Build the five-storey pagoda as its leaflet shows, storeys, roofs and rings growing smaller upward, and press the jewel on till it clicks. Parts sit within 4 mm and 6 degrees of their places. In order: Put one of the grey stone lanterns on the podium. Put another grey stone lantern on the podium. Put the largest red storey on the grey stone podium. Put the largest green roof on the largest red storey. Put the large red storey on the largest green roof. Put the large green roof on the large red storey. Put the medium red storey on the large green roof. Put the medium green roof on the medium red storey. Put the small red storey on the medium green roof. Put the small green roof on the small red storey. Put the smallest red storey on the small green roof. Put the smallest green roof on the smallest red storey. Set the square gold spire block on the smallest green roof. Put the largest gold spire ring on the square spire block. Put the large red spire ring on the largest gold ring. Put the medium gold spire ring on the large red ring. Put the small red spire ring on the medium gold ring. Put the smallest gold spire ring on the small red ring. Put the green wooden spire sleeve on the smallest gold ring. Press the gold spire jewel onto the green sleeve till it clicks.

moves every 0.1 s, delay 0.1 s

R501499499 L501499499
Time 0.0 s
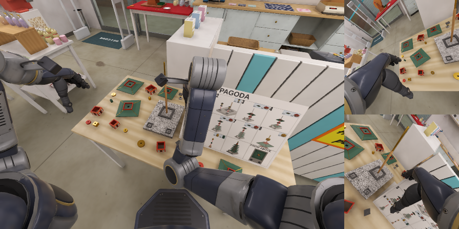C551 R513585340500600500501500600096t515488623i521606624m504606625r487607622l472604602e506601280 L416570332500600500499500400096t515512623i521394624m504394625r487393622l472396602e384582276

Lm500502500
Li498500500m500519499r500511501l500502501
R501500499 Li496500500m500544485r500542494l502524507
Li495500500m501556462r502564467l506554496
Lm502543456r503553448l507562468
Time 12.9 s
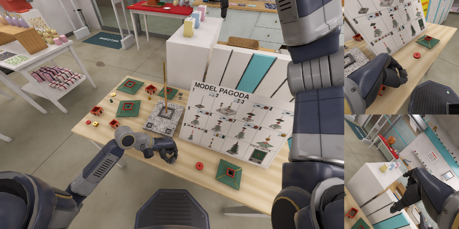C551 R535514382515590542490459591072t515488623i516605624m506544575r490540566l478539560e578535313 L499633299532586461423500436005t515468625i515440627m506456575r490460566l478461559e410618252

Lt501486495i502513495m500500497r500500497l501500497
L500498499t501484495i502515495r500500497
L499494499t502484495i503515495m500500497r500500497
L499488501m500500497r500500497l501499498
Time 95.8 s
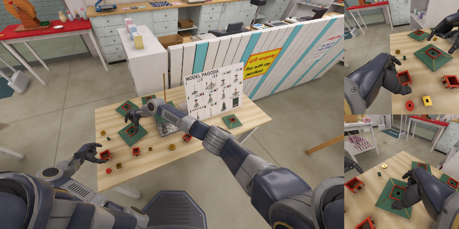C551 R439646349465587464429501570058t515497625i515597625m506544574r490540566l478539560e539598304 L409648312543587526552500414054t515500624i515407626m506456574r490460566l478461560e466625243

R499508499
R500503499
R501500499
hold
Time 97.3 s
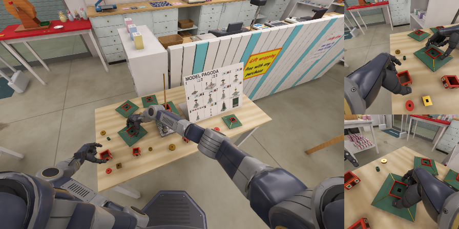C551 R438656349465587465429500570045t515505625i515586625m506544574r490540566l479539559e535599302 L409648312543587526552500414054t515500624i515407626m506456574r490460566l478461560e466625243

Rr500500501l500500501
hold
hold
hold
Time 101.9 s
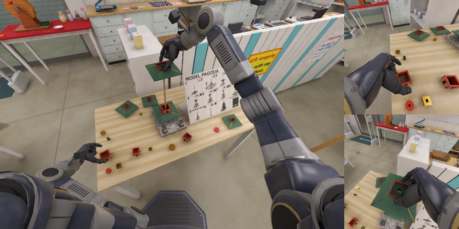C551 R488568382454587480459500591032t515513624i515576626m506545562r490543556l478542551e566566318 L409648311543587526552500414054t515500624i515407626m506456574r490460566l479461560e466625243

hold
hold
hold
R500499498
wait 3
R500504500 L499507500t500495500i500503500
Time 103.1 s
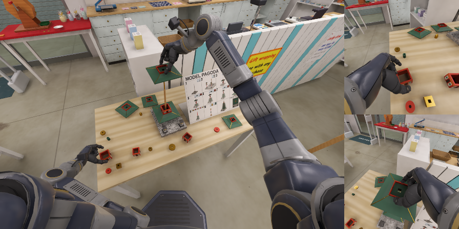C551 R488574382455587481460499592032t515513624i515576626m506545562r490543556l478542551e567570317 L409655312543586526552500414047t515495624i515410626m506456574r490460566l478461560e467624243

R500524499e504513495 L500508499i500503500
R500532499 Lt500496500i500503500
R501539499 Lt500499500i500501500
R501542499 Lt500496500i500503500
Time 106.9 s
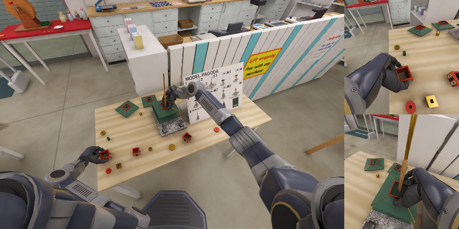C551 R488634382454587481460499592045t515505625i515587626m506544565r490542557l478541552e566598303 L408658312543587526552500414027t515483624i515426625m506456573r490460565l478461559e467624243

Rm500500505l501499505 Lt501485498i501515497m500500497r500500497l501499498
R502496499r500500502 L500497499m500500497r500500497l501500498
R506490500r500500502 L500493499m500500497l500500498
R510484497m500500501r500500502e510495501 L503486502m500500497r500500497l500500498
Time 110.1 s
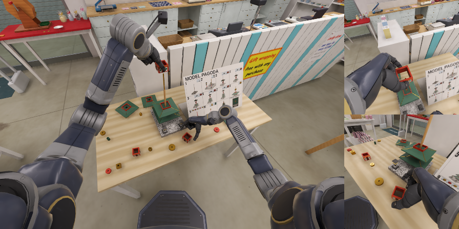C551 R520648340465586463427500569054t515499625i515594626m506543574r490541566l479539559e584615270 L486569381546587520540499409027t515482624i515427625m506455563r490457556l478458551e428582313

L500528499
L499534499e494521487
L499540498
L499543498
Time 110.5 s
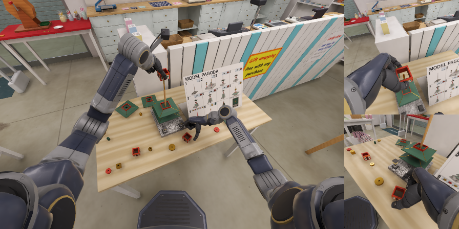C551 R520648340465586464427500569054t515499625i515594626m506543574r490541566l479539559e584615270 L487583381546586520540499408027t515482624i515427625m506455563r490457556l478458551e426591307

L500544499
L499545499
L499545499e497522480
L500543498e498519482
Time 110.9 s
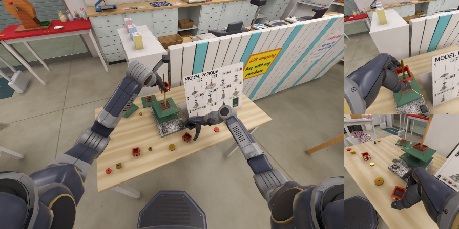C551 R520648340465586464427500569054t515499625i515594626m506543574r490541566l479539559e584615270 L487603381546586520540499408027t515482624i515427625m506455563r490457556l478458551e425603298

L500541499e500517482
L500537499e502515484
L499531498e502511487
L500522498
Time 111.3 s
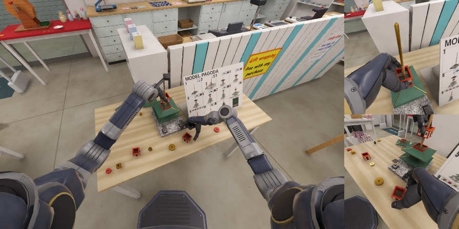C551 R520648340465586464427500569054t515499625i515594626m506543574r490541566l479539559e584615270 L487620381546586520540499408027t515482624i515427625m506455563r490457556l478458551e426609291

L500514499
L499507499
hold
L500499499
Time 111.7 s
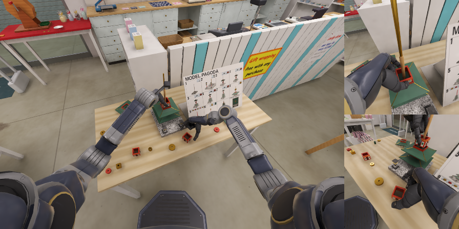C551 R520648340465586464427500569054t515499625i515594626m506543574r490541566l479539559e584615270 L487626381546586520540499409027t515482624i515427625m506455563r490457556l478458551e426611289

hold
hold
L500500499502499497500
L500501499503499494500
L500502499
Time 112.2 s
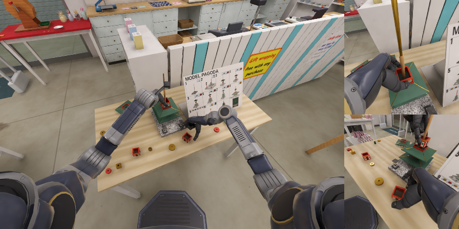C551 R520648340465586464427500569054t515499625i515594626m506543574r490541566l479539559e584615270 L487626381549585522541500409027t515482624i515427625m506455563r490457556l478458551e426612287

L499503499501500498500
L498503499
L498501498
L499501498500500501500
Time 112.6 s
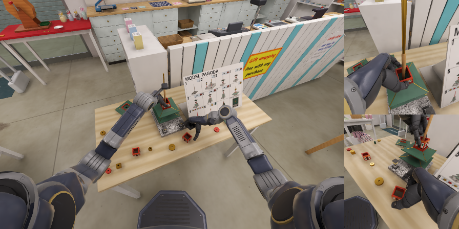C551 R520648340465586464427500569054t515499625i515594626m506543574r490541566l479539559e584615270 L487628381551583523541500409027t515482624i515427625m506455563r490457556l478458551e426613285

L500502499499500502500
L502503500498500505500
L503504501497500507500
L502504500497500505500
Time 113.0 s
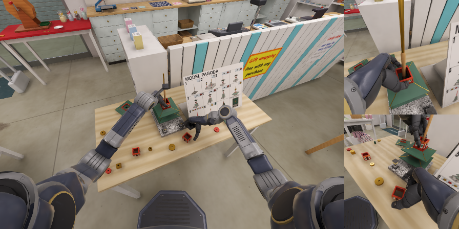C551 R520648340465586464427500569054t515499625i515594626m506543574r490541566l479539559e584615270 L487629381547586521541500409026t516482624i515426625m506455563r490457556l478458551e427612288

L500501499499500502500
hold
hold
L499496499
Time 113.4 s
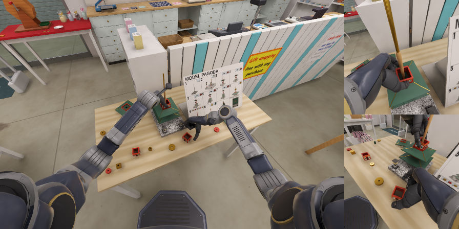C551 R520648340465586464427500569054t515499625i515594626m506543574r490541566l479539559e584615270 L487629381544588520541500409026t516482624i515427625m506455563r490457556l478458551e427611289

L499491499
L500490499
L500492499
hold
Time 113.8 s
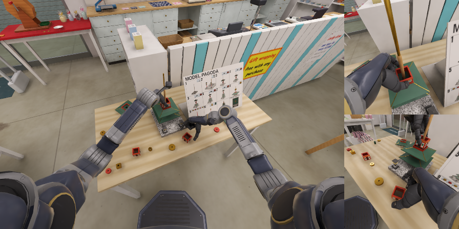C551 R520648340465586464427500569054t515499625i515594626m506543574r490541566l479539559e584615270 L487626381544588520541500409027t516482624i515427625m506455563r490457556l478458551e427610290

L500498499
hold
hold
L498502498504500494500
L497504498507500489500
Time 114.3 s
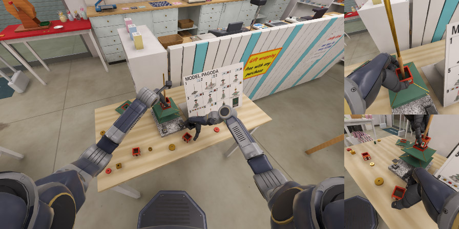C551 R520648340465586464427500569054t515499625i515594626m506543574r490541566l479539559e584615270 L487626381547586521541500409027t516482624i515427625m506455563r490457556l478458551e427612288

L497504498505500491500
L498503498
L499503498
L498502498
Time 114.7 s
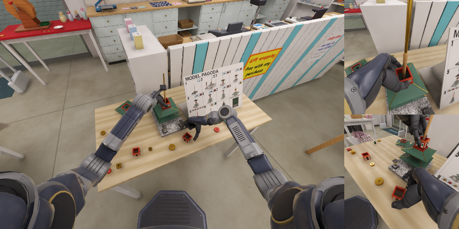C551 R520648340465586464427500569054t515499625i515594626m506543574r490541566l479539559e584615270 L487628381554581525541501409027t516482624i515427625m506455563r490457556l478458551e427615283

L498501499500500501500e496498502
L500502499499500502500
L501504500498500505500
L502505500497500507500
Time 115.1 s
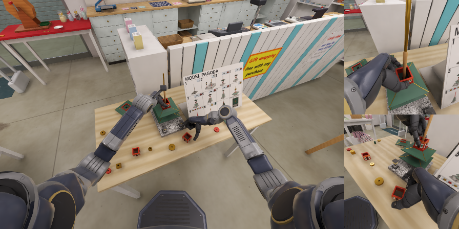C551 R520648340465586464427500569054t515499625i515594626m506543574r490541566l479539559e584615270 L487629381551583524541501409027t516482624i515427625m506455563r490457556l478458551e426614285

L501503500498500505500
L500500499499500502500
hold
hold
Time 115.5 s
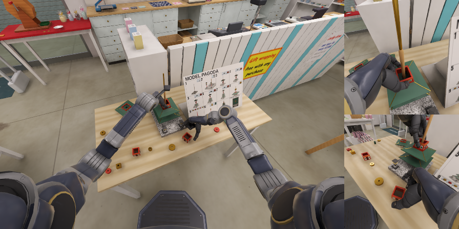C551 R520648340465586464427500569054t515499625i515594626m506543574r490541566l479539559e584615270 L487630381547586522541501409027t516482624i515427625m506455563r490457556l478458551e426613286

Lt499489498i501511498
L500499499t500496500i501504500
Lt500501500i500499500
Lt500502500i500498500
Lt501503500i500497500
Lt500504500i500496500
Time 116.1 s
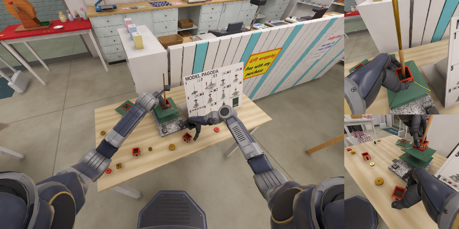C551 R520648340465586464427500569054t515499625i515594626m506543574r490541566l479539559e584615270 L487630381547586522541501409030t516485624i515424625m506455563r490457556l478458551e426613286

Lt500511500i500488500m500501505r500502504l500501504
Lt499515500i500483500m500502507r500501504l500501503
Lm500502508r500502507l501502506
Lm500500506l500501503
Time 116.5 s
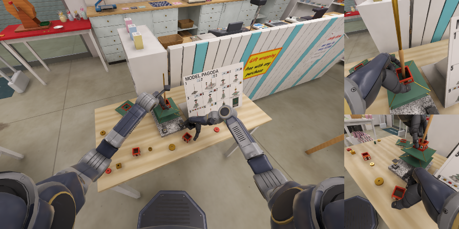C551 R520648340465586464427500569054t515499625i515594626m506543574r490541566l479539559e584615270 L487630381547586522541501409051t515498625i515408626m506457570r490459560l478460554e426613286

Lm500499504r500500504
Lm500499503r500500502l500500502
L499498499r500500502
L496493498
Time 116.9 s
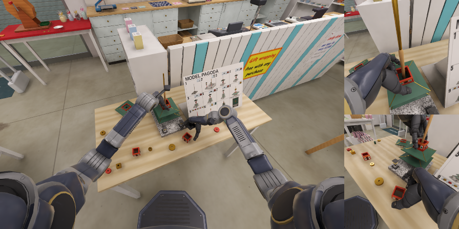C551 R520648340465586464427500569054t515499625i515594626m506543574r490541566l479539559e584615270 L487630381547586522541501409055t515501624i515406625m506456574r490459565l478461558e426613286

L492487496r500500502l501500502
L485483496
L478484497
L468493502
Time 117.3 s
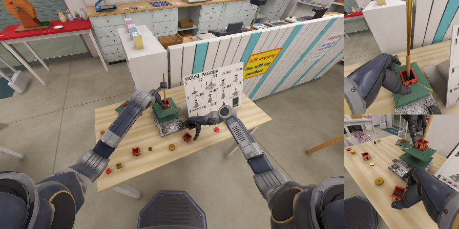C551 R520648340465586464427500569054t515499625i515594626m506543574r490541566l479539559e584615270 L480624380547586522541501409055t515501624i515406625m506456574r490459566l479461559e424612285

L460503507e485500490
L455511510500497500500e486501489
L453515511500493500500e490502490
L452516511500489500500e494502491
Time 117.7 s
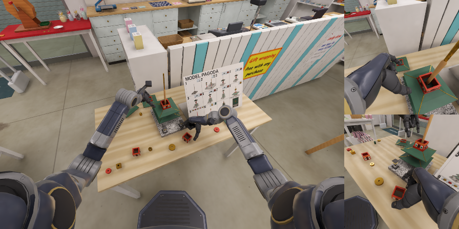C551 R520648340465586464427500569054t515499625i515594626m506543574r490541566l479539559e584615270 L461628384545586524545501411055t515501624i515406625m506456574r490459566l479461559e418613281

L453516511500487500500
R500500499 L454517511499485501500
L454517511499484501500
L454517511500485500500
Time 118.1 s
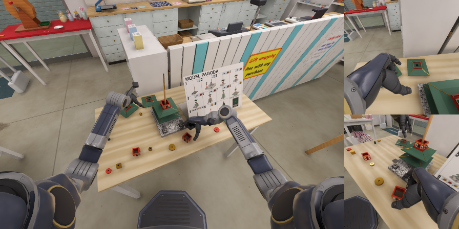C551 R520648340465586464427500569054t515499625i515594626m506543574r490541566l479539559e584615270 L440635390539586532563500423055t515501624i515406625m506456574r490459566l479461559e418614279

L455517511500486500500e495496503
L459515510500487501500
L465514508500490501500
L476515506500493500500
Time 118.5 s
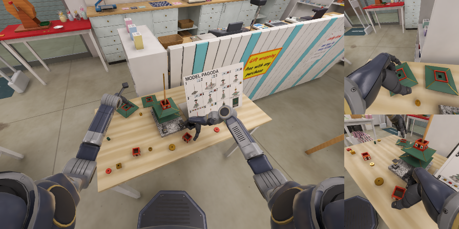C551 R520648340465587464427500569054t515499625i515594626m506543574r490541566l479539559e584615270 L422643395532586539577500436055t515501624i515406625m506456574r490459567l479461559e416613280

L484514503500496500500
L493512501500498500500
L498508499
L500504499
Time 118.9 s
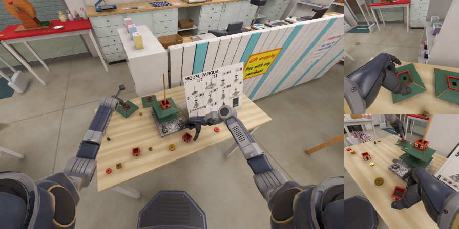C551 R520648340465586464427500569054t515499625i515594626m506543574r490541566l479539559e584615270 L418648396531586540579500439055t515501624i515406625m506456574r490459567l479461559e417613280

hold
hold
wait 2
L501505500500499501500t500496500i500504500
L502510500t500495500
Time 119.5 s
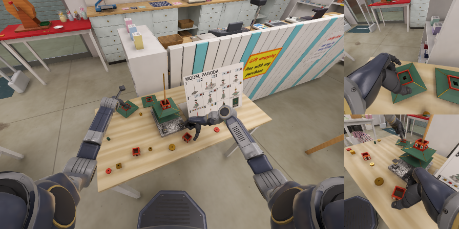C551 R520648340465586464427500569054t515499625i515594626m506543574r490541566l479539559e584615270 L418649396531586540579500439055t515501624i515406625m506456574r490459566l479461559e417613280

L502512500i500505500
L500511500t500496500i500504500
L500508499t500496500i500504500m500500499r500500499
L500505499t500498500i500501500m499500500
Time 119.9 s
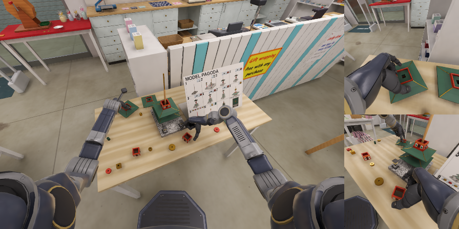C551 R520648340465586464427500569054t515499625i515594626m506543574r490541566l479539559e584615270 L418654396530587540580500439046t515495624i515412625m506456574r490459566l479461559e418613280

Lt500496500i500505500m500500499
Lt500500499i500499500m500500501
L500499499t500501500i500499500
Lt500502500
Lt500495500i500504500
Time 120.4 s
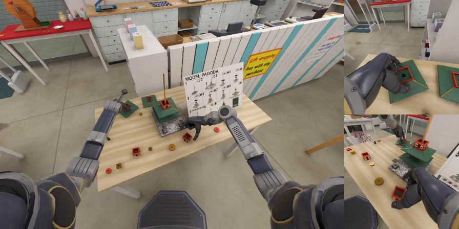C551 R520648340465586464427500569054t515499625i515594626m506543574r490541566l479539559e584615270 L418655396530587540580500440044t515494624i515413626m506456575r490459566l479461559e418613280

Lt500488500i500512500
Lt500488500
Lt500489500i500512500
Lt500492500i500505500
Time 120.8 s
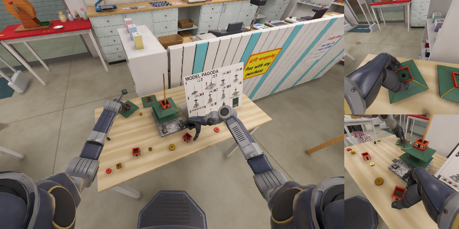C551 R520648340465586464427500569054t515499625i515594626m506543574r490541566l479539559e584615270 L418655396530587540580500440028t515483624i515424626m506456575r490459566l479461559e418613280

Lt501500500m500500499
Lt501495499i501509498m500500497r500500498l500500498
Lt501489498i502514497r500500497
Lt500487498m500500497l501500497
L501495499t500484497i501515497m500500497r500500497
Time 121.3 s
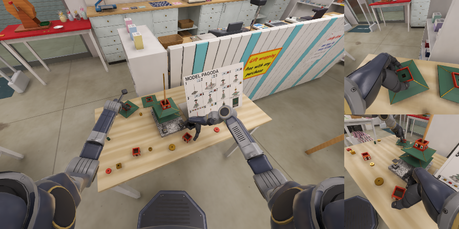C551 R520648340465586464427500569054t515499625i515594626m506543574r490541566l479539559e584615270 L418655396530587540580500440028t515484624i515426625m506456572r490459564l479461558e418613280

L501490499m500500497r500500497l501500498
L502482499m500500497l500500498
L505473498t501485498m500500497r500500497l500500498e495496503
L511463497e494495505
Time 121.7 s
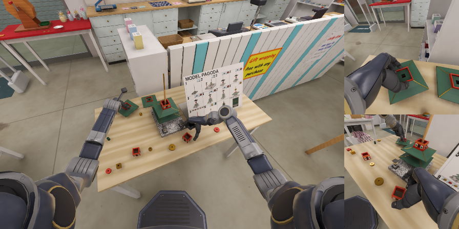C551 R520648340465586464427500569054t515499625i515594626m506543574r490541566l479539559e584615270 L419650396530587540580500440028t515483624i514426625m506456568r490460561l479460555e417613280

L516457497m500500497r500499497l500499498e496494508
L520454496500501500500e498492511
L522452496500503500500m500500497r500499498l500499498e498490513
L523452495500504500500e497488515
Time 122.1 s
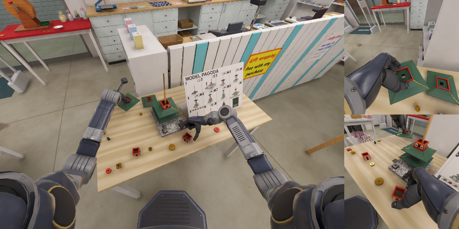C551 R520648340465586464427500569054t515499625i515594626m506543574r490541566l479539559e584615270 L426631395530587540579501439028t515483624i514426625m506456565r490459558l479459553e416610284

L523452495500506500500m500499498r499499498l500499498
L524453495500507500500
L523453495499508500500
L524453494499509499500
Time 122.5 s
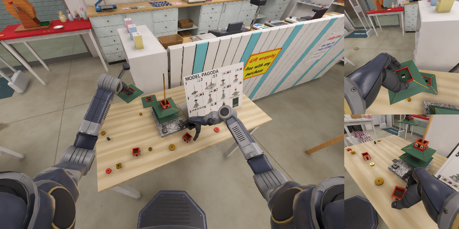C551 R520648340465586464427500569054t515499625i515594626m506543574r490541566l479539559e584615270 L436611393533587537573501432028t515483624i514426625m506455563r490458556l478458551e415604291

L525454492500509499500e496479520
L525454491500509500500e497477520
L525455490500509500500e501477520
L527456488500509500500e503477519
